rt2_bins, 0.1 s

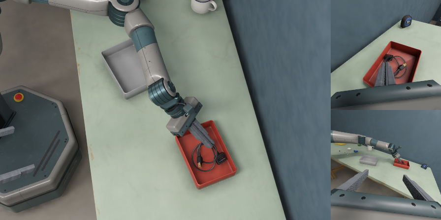R 438 -241 275, 52 74 -42, 82 -57 2, 128. L 909 82 50, 70 -10 -70, -15 -99 0, 2. Camera 1035 -569 1639, -17 40 -90, 92 40 0

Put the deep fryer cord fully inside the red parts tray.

0 128 128 128 128 128 128 0 128 129 124 128 128 128 255
